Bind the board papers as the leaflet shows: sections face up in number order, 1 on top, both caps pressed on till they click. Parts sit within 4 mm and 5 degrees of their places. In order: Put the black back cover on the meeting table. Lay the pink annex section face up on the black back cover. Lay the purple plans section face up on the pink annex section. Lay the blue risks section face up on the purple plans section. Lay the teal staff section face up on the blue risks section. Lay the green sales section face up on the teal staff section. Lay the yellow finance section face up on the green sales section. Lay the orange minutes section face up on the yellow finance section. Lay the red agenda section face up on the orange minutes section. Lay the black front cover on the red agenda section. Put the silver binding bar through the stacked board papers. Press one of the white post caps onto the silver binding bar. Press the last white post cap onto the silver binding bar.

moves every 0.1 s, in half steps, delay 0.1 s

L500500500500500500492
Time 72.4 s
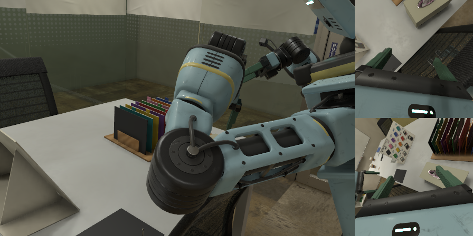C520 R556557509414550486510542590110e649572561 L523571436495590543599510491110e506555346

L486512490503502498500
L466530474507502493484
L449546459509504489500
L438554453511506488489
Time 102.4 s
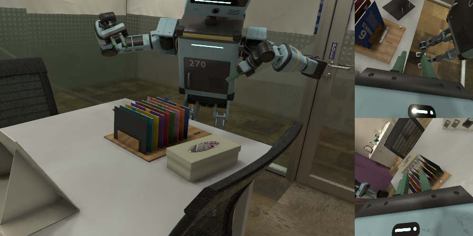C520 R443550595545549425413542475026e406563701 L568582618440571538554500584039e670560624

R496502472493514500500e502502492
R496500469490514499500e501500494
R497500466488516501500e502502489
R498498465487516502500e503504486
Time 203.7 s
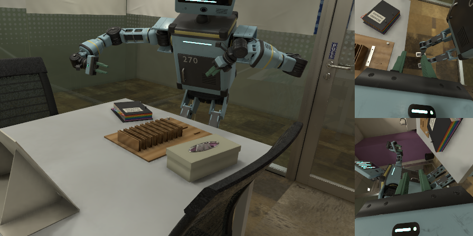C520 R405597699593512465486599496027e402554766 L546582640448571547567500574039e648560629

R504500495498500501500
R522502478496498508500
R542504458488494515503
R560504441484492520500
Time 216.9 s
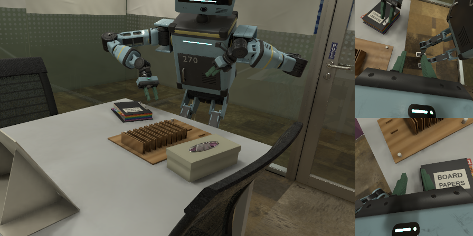C520 R478621646537572441415501448037e402559728 L546582640448571547567500574039e648560630

R565514457500492500500
R562520459500492500500e534524427
R560522460498492501500e534522435
R552520466497494499500e531520449
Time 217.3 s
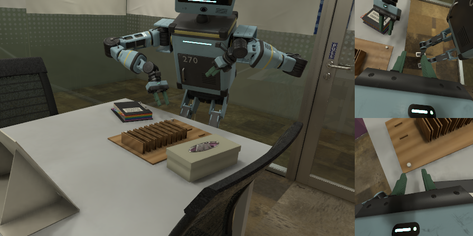C520 R493624637541572444419501442040e409565711 L546582640448571547567500574039e648560629

R540516474499496498500
R524510486500496500500
R510504493
hold
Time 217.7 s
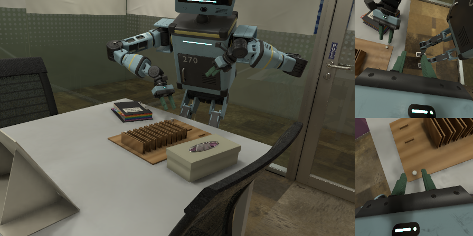C520 R502627631544571445421501439040e415568701 L546582640448571547567500574039e648560629

hold
hold
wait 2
R511518491500500500496
R522534478500500500493
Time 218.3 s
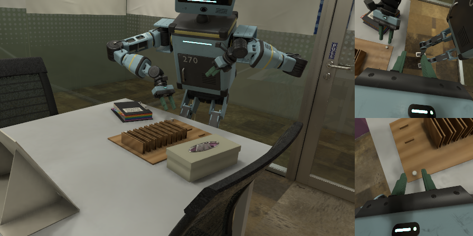C520 R503628631544571445421501438038e415568701 L546582640448571547567500574039e648560629

R521540477
R515538483
R509536492e515520490
R502532496e509514496
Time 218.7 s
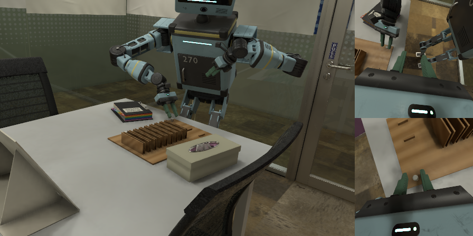C520 R507636626544571445421501438033e420574697 L546582640448571547567500574039e648560629

R500520500
hold
hold
R500500500500500500467
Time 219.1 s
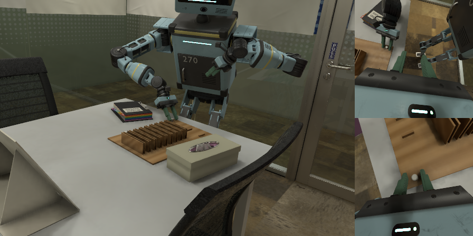C520 R507640626544571445421501438033e421576697 L546582640448571547567500574039e648560629

hold
hold
hold
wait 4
R493470507
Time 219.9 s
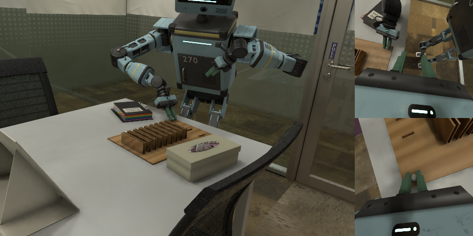C520 R507640626544571445421501438015e421577697 L546582640448571547567500574039e648560629

R481444515
R460440531500498500500e457448533
R441450549500496500500e447444554
R430456558502496499500e445444572
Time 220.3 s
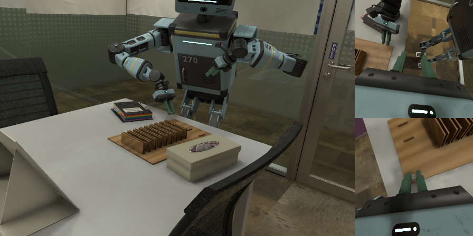C520 R502631630544571445421501438015e416570701 L546582640448571548567500574039e648560629

R429462559502496499500e449446582
R427468560502496499500e456448589
R426474563502496499500e461450597
R425480564500496500500e471452598
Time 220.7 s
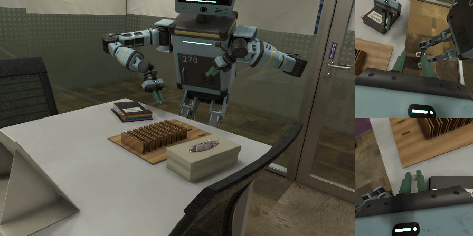C520 R489623641545571446423501436015e404558718 L546582640448571548567500574039e648560629

R423488565500494500500
R423494565502494499500
R427500560502496499500
R448518544
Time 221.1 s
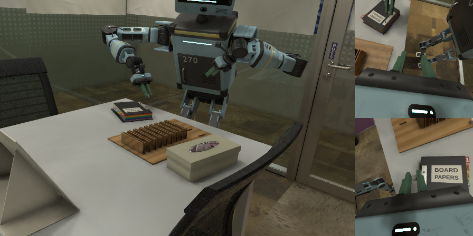C520 R469619656547571448425501433015e399549741 L546582640448571548567500574039e648560629

R470532524500498500500
R485528510
R492514503
hold
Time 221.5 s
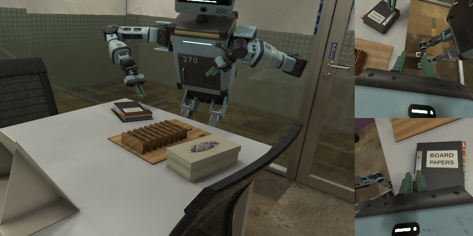C520 R461623663548571449426501432015e399550751 L546582640448571547567500574039e648560629

hold
hold
R500500500
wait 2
R498506501
R497510499
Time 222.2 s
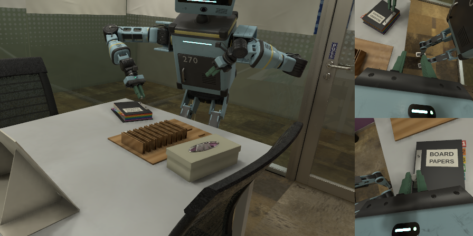C520 R461624663548571449426501432015e399550751 L546582640448571547567500574039e648560629

R499512498500498500500
R500510500
R500510500
R500508500
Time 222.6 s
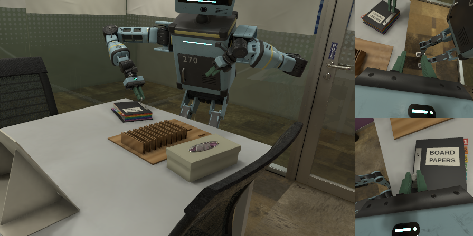C520 R461626663548571449427501432015e399551750 L546582640448571547567500574039e648560629

R500508500
R498508501
hold
R500502500
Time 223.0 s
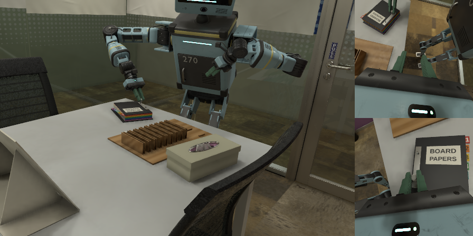C520 R461628663549571449427501432015e399551749 L546582640448571547567500574039e648560629

hold
hold
hold
R500504500
R500508500
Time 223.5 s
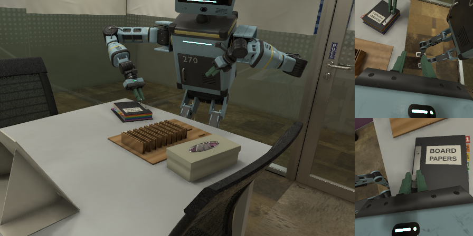C520 R461628663548571449427501432015e399551749 L546582640448571547567500574039e648560629

R500512500
R500514500
R501510502
R501508502
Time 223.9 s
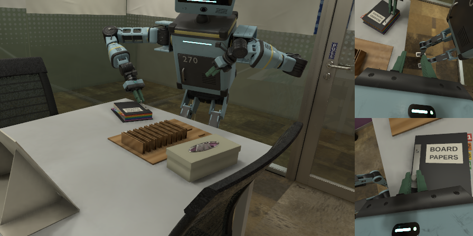C520 R461630663549571449427501432015e399552748 L546582640448571547567500574039e648560629

hold
hold
hold
R503500501
R503494501
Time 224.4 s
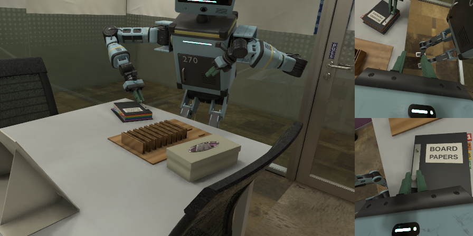C520 R461631663548571449427501432015e399552748 L546582640448571547567500574039e648560629

R503492501
hold
hold
hold
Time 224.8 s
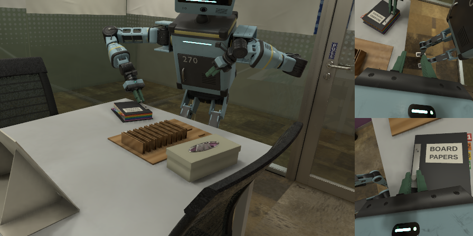C520 R461630663548571449427501432015e399552748 L546582640448571547567500574039e648560629

hold
R501500502
R501504502500500500519
hold
hold
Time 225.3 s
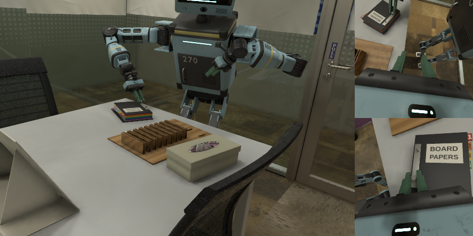C520 R461631663548571449427501432015e399552748 L546582640448571547567500574039e648560629

hold
R500500500
R500494500
R501482497500500500503
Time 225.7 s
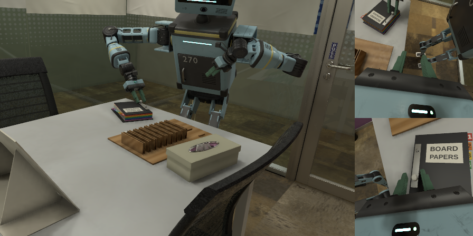C520 R461631663548571449427501432034e399552748 L546582640448571547567500574039e648560629

R498462482500504500500
R496450464500508500500
R494460432500514500500
R492478405500518500500
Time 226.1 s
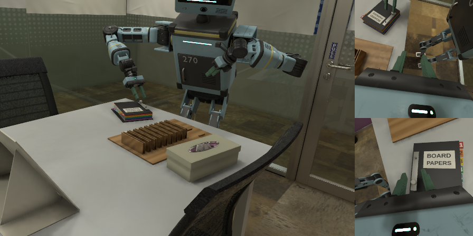C520 R460623659547571448425501434037e399551748 L546582640448571547567500574039e648560629

R489492392500522500500
R488494391500524500503e511504411
R489496392498522501500e516506412
R489500392498522501500e520512417
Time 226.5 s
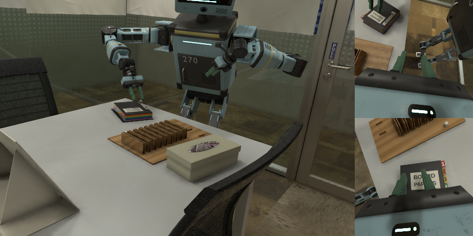C520 R459620637539572442415502447040e400551730 L546582640448571547567500574039e648560629

R489506400500522500500e525516421
R489506407498520501500e526516430
R489508411498520501500e530516432
R490512413500520500500e532518436
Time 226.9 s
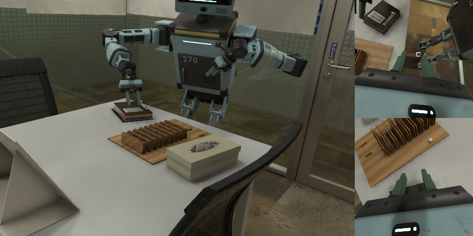C520 R457621614529571436408502460040e406553713 L546582640448571547567500574039e648560629

R490514413498518501500e538518434
R489516414499518503500
R489516414499518503500
R489518418500518500500
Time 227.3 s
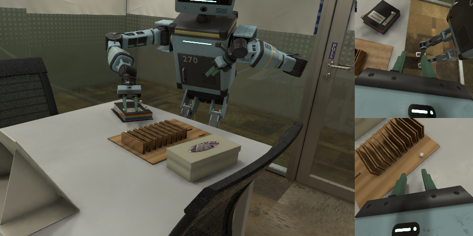C520 R456623597521571433404501471040e414557698 L546582640448571547567500574039e648560630

R490514427500516500500
R491512443498512501500
R494508466498508501500
R496504483
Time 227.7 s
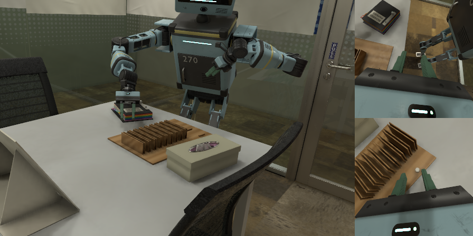C520 R455627580513572431401502483040e425561687 L546582640448571547567500574039e648560630

hold
hold
hold
hold
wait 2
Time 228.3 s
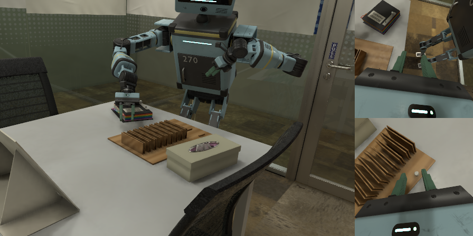C520 R454627577511571431401501486040e426562685 L546582640448571547567500574039e648560630

hold
R498502501
hold
R498500501
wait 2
R502518484500500500495e518504483
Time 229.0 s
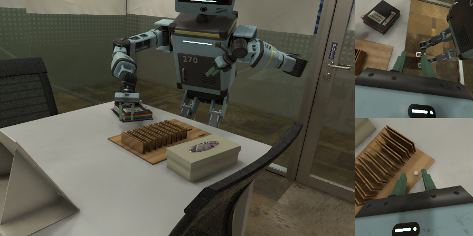C520 R454628577511571431401501486040e426562685 L546582640448571547567500574039e648560630

R500536471500500500493
R502542470
R500540478
R499536488
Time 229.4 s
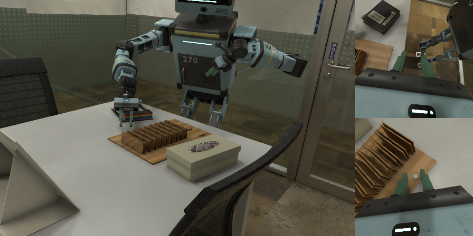C520 R454634572511571431401501486033e432565681 L546582640448571547567500574039e648560629

R499532496
R501518497
R499506498
hold
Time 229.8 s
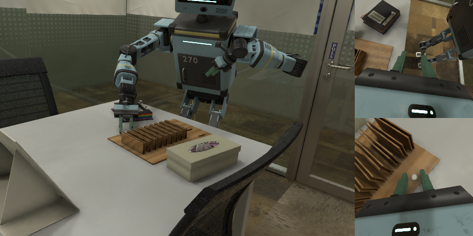C520 R454640571511571431401501486033e436570679 L546582640448571547567500574039e648560629

R501500502500500500467
hold
hold
hold
